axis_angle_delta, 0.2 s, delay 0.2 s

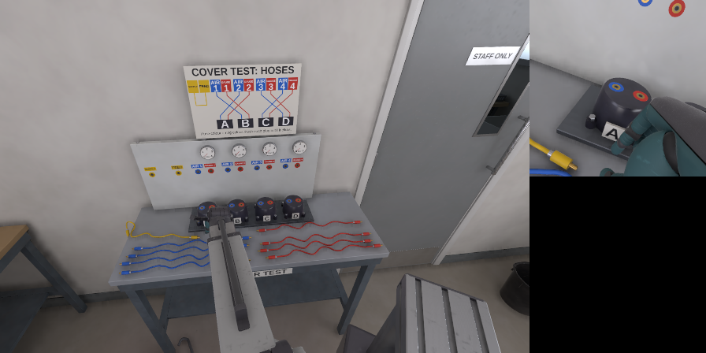R 529 -446 913, 32 16 -93, 46 -89 1, 5, tips 15 30 122, 16 65 123, 6 36 87, -9 32 78, -18 32 70. Base. Head -64 35. Camera -9 90 1696, 35 -74 -58, -90 -43 0

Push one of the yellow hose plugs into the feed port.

position: 5.6 4.1 -0.4; rotation: 0.06 -0.44 -0.90 2.1; thumb: 0.0 0.0 0.0; index: 0.0 0.0 0.0; middle: 0.0 0.0 0.0; ring: 0.0 0.0 -0.1; little: 0.0 0.0 0.0
base: 0.0 0.0 0.0
